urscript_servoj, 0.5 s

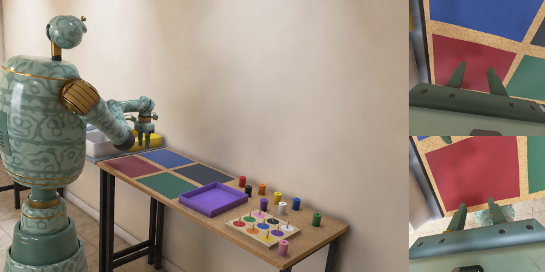R joints 51 -12 -67 81 73 -129 113, 413 122 89, 21 3 -98, 9 -100 -1, 45. L joints 59 16 -52 74 92 -125 -88, 542 127 87, 0 -1 -100, 10 -100 1, 46. Torso joints 350. Base. Camera -526 -1636 754, 61 74 -28, 78 -62 8
servoj([0.8879, -0.2113, -1.1637, 1.4156, 1.2668, -2.2468, 1.9685]) # right
rq_move(151) # right
servoj([1.0293, 0.2767, -0.9127, 1.2987, 1.6059, -2.1813, -1.5420]) # left
rq_move(149) # left
set_torso([0.350])
set_base([0.000, 0.000, 0.0000])

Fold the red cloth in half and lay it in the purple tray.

servoj([0.8569, -0.1955, -1.2073, 1.3495, 1.1556, -2.0876, 1.8689]) # right
servoj([0.9793, 0.2616, -0.9141, 1.2338, 1.4903, -2.0625, -1.6524]) # left
set_base([0.000, 0.000, 0.0001])
